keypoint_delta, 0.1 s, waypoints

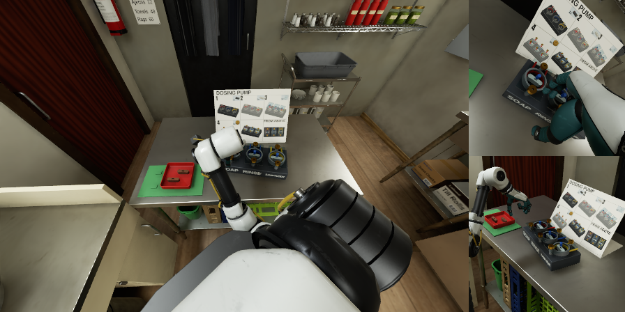R -16 491 404, 0 100 1, 15 -1 99, 60, tips 15 9 124, 24 84 125, 7 84 126, -10 40 66, -22 39 59. Base. Head -40 50. Camera 682, 0 77 64, 100 0 0

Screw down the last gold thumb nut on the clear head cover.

R501498498499500495498500504t500500500i500500500m500500500r500500500l500500500 B500500500 E503500
